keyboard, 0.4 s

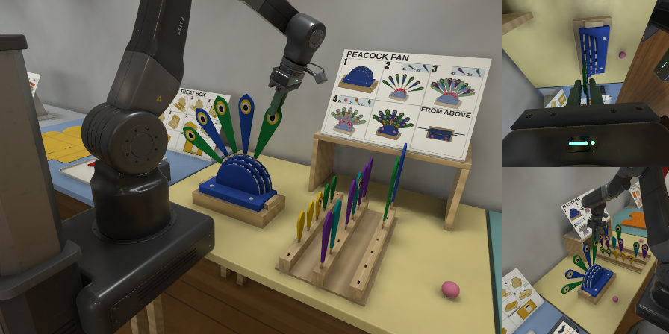R 74 228 939, -30 94 18, -51 0 -86, 15. Base. Camera 557, 1 40 92, 100 -3 0

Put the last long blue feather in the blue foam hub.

> d27 r29 s8 k2 e4
